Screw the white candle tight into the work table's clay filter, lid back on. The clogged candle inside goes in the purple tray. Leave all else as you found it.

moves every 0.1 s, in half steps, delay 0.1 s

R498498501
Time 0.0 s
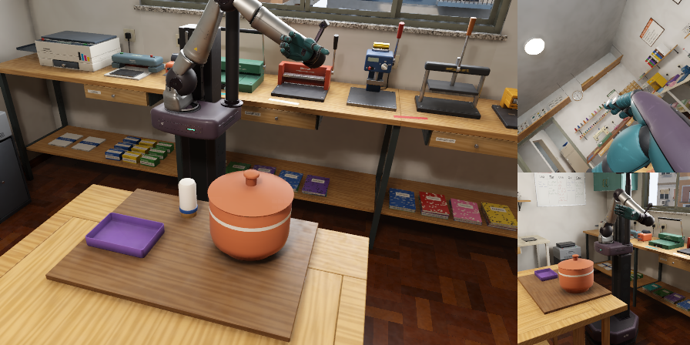C530 R537556539522487403409462485096t515488623i521606624m504606625r487607622l472604602e475534607

R498500501
hold
Re507494498
Re509490496
R496500499e513484497
Re516482496
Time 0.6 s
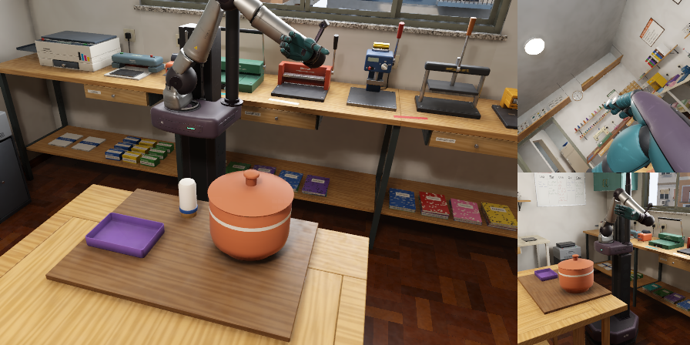C530 R537556539522487403409462485096t515488623i521606624m504606625r487607622l472604602e475533607

Re516480496
Re518478494
Re520474493
Re523472491
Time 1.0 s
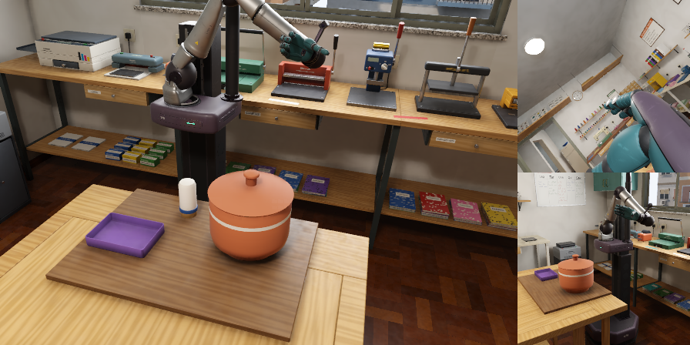C530 R536557539522487403409462485096t515488623i521606624m504606625r487607622l472604602e477530607

Re525470492
Re527470492
R498500501e527470492
Re529470491
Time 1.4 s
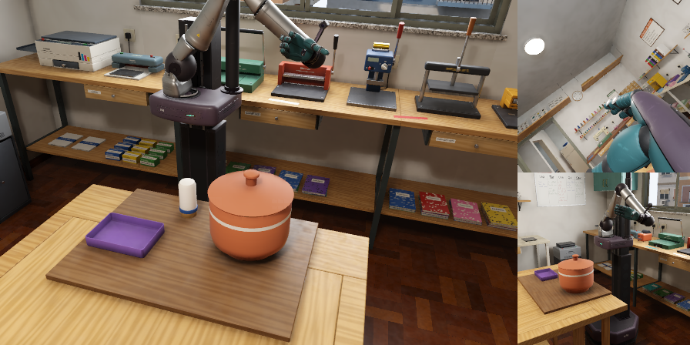C530 R536557539522487403409462485096t515488623i521606624m504606625r487607622l472604602e481524606

Re529470491
Re529470491
Re529472491
Re529472491
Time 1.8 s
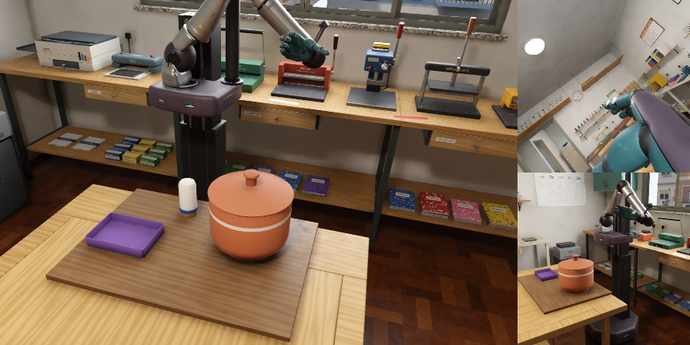C530 R536557539522487403409462485096t515488623i521606624m504606625r487607622l472604602e485519604

Re529474491
Re529474491
Re529476491
Re529476491
